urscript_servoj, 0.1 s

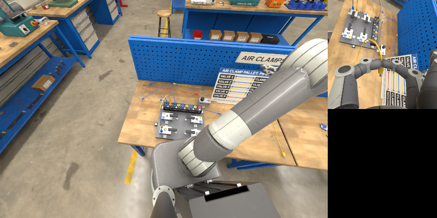R joints 65 36 -21 78 -87 -133 148, 311 -462 416, 47 57 -68, 88 -27 38, 0, tips 0 -14 159, 30 117 163, 0 7 162, -30 116 164. Torso joints 876. Base. Camera 7 144 890, 51 -10 -85, -19 -98 0
servoj([1.1338, 0.6327, -0.3733, 1.3548, -1.5192, -2.3214, 2.5810])
rq_move(255)
set_thumb([0.000, -0.014, 0.159])
set_index([0.030, 0.117, 0.163])
set_middle([0.000, 0.007, 0.162])
set_ring([-0.030, 0.116, 0.164])
set_torso([0.876])
set_base([0.000, 0.000, 0.0000])

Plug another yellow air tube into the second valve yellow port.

servoj([1.0252, 0.6428, -0.3702, 1.4229, -1.6010, -2.3107, 2.5628])
set_thumb([0.000, -0.009, 0.156])
set_index([0.030, 0.118, 0.162])
set_middle([0.000, -0.002, 0.157])
set_ring([-0.030, 0.120, 0.161])
set_base([0.000, 0.000, 0.0002])
